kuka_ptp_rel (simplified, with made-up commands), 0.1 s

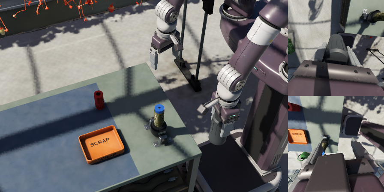R joints -11 18 21 107 -1 35 89, 409 -122 267, -1 -2 -100, -97 -23 2, 94. L joints 7 13 23 113 1 31 166, 385 228 265, -1 -1 -100, -12 -99 1, 59. Torso joints 839. Base. Camera 935 814 1278, -28 -60 -75, -91 42 0

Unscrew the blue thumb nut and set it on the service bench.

R: PTP_REL {A1 -2.02, A2 3.38, A3 -0.39, A4 -3.58, A5 0.29, A6 0.48, A7 11.04}
L: PTP_REL {A1 0.05, A2 0.00, A3 0.00, A4 0.01, A5 0.02, A6 -0.01, A7 -0.06}
L: GRIP(45.0)
